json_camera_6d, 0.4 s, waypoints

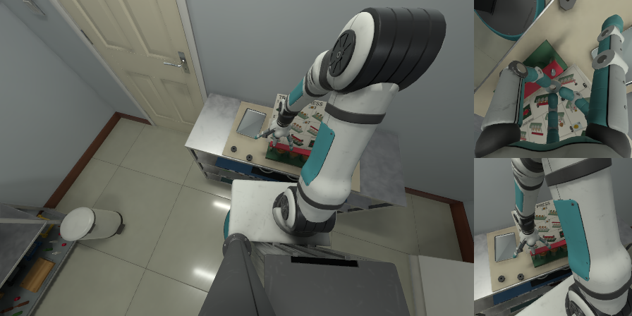R 211 -104 862, 0 40 92, 36 -86 37, 21, tips 0 -19 132, 102 -33 139, 11 15 133, -11 15 133, -94 -30 142. Base. Camera 919, 0 -40 -92
{"arm": {"position": [0.211, -0.104, 0.862], "rotation": [-0.934, -0.327, 0.142, 0.357, -0.856, 0.374], "gripper": 0.021, "thumb": [0.000, -0.019, 0.132], "index": [0.102, -0.033, 0.139], "middle": [0.011, 0.015, 0.133], "ring": [-0.011, 0.015, 0.133], "little": [-0.094, -0.030, 0.142]}, "base": [0.000, 0.000, 0.000]}

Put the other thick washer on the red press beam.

{"arm": {"position": [0.211, -0.101, 0.868], "rotation": [-0.934, -0.328, 0.142, 0.357, -0.856, 0.374], "gripper": 0.006, "thumb": [0.000, -0.016, 0.130], "index": [0.101, -0.033, 0.139], "middle": [0.009, 0.012, 0.131], "ring": [-0.009, 0.012, 0.131], "little": [-0.094, -0.030, 0.142]}, "base": [0.000, 0.000, 0.000]}
